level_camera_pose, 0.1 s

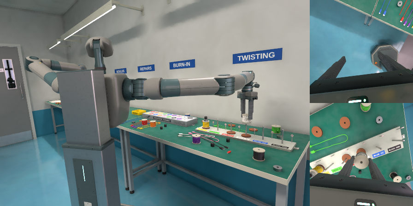R 578 308 1128, 0 100 0, 21 0 -98, 53. L -622 172 1541, 0 100 0, 95 0 -31, 128. Base. Camera 456, -1 16 99, 100 6 0
R645577532500600500521500402053 L344543635500600500595500469128 B500500500

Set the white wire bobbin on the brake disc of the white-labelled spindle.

R645578532500600500521500402043
